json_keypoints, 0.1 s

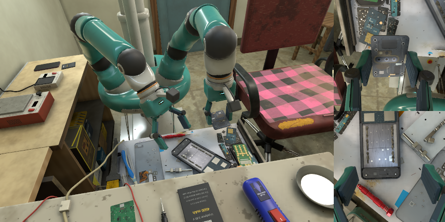R 650 91 65, 46 37 -81, 64 -77 1, 87. L 605 228 70, 0 7 -100, 0 -100 -7, 48. Camera 1025 53 498, -75 4 -66, 13 99 -9
{"right": {"points": [595.0, 46.5, 162.0, 616.0, 131.9, 64.5, 684.1, 50.0, 65.6]}, "left": {"points": [604.5, 219.5, 189.7, 604.6, 194.4, 67.6, 604.7, 262.0, 72.5]}}

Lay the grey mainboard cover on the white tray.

{"right": {"points": [581.3, 0.7, 182.7, 601.8, 86.0, 85.0, 670.1, 4.2, 86.0]}, "left": {"points": [604.7, 192.0, 169.2, 605.0, 168.2, 47.2, 605.0, 233.0, 51.9]}}
